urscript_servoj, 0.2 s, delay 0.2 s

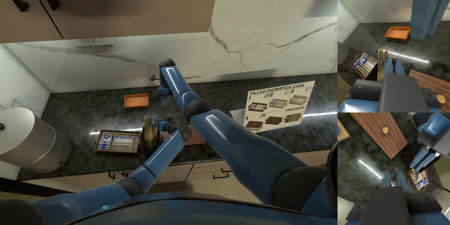R joints -15 51 36 10 -102 134, 614 -37 1028, -29 9 -95, -83 46 30, 20. L joints -46 14 76 -56 -84 54, 534 10 993, 67 50 -55, 27 -85 -45, 10. Torso joints 833. Base. Head -6 57. Camera 100 -6 1745, 54 -5 -84, -10 -100 0
servoj([-0.2569, 0.8818, 0.6366, 0.1683, -1.7796, 2.3377]) # right
rq_move(200) # right
servoj([-0.8050, 0.2423, 1.3297, -0.9817, -1.4700, 0.9385]) # left
rq_move(228) # left
set_torso([0.833])
set_base([0.000, 0.000, 0.0000])
set_head([-0.0994, 1.0016])

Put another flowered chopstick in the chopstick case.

servoj([-0.2569, 0.8837, 0.6324, 0.1681, -1.7777, 2.3373]) # right
servoj([-0.8011, 0.2392, 1.3228, -0.9826, -1.4604, 0.9452]) # left
rq_move(254) # left
set_base([0.000, 0.000, -0.0001])
